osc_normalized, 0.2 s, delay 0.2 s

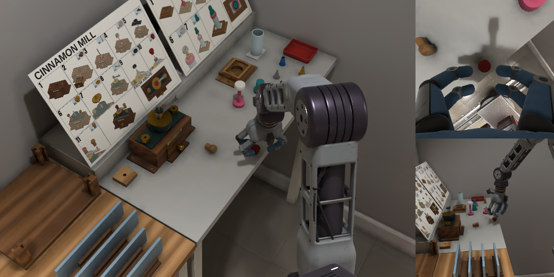R 664 -363 42, 16 -13 -98, -64 -77 -1, 36, tips 19 -26 131, 18 26 131, -18 26 131, -18 -26 130. Camera 252 534 1194, 36 -55 -75, -83 -55 1

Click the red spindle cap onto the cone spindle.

[0.001, -0.001, -0.080, 0.000, 0.000, 0.000, 0.42, 0.000, 0.000, 0.000, 0.000, 0.000, 0.000, 0.000, 0.000, 0.000, 0.000, 0.000, 0.000]
